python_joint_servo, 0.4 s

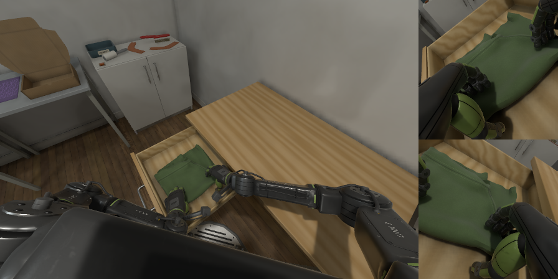R joints 49 26 -99 103 14 -40 64, 349 59 708, -5 20 -98, 71 69 10, 63, tips 15 8 124, 21 86 125, 4 86 126, -13 87 122, -28 89 109. L joints 20 41 -97 128 -23 -107 129, 237 155 712, 18 -8 -98, -80 -59 -10, 63, tips 15 -8 124, 21 -86 125, 4 -86 125, -12 -86 122, -27 -86 110. Torso joints 413. Base. Head 13 53. Camera 94 17 1374, 59 13 -80, 22 -98 0
right.servo_j([0.861, 0.452, -1.734, 1.791, 0.240, -0.692, 1.114])
right.gripper.move(0.063)
right.move_thumb(0.015, 0.008, 0.124)
right.move_index(0.021, 0.086, 0.125)
right.move_middle(0.004, 0.086, 0.126)
right.move_ring(-0.013, 0.087, 0.122)
right.move_little(-0.028, 0.089, 0.109)
left.servo_j([0.348, 0.708, -1.688, 2.231, -0.410, -1.859, 2.247])
left.gripper.move(0.063)
left.move_thumb(0.015, -0.008, 0.124)
left.move_index(0.021, -0.086, 0.125)
left.move_middle(0.004, -0.086, 0.125)
left.move_ring(-0.012, -0.086, 0.122)
left.move_little(-0.027, -0.086, 0.110)
torso.move(0.413)
base.move(0.000, 0.000, 0.000)
head.move(0.222, 0.919)

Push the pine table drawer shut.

right.servo_j([0.927, 0.478, -1.721, 1.903, 0.310, -0.773, 1.107])
right.move_index(0.021, 0.085, 0.125)
right.move_ring(-0.013, 0.086, 0.122)
right.move_little(-0.028, 0.088, 0.109)
left.servo_j([0.381, 0.719, -1.687, 2.339, -0.389, -1.944, 2.205])
left.move_thumb(0.015, -0.009, 0.124)
left.move_index(0.021, -0.085, 0.125)
left.move_ring(-0.012, -0.087, 0.122)
left.move_little(-0.027, -0.089, 0.109)
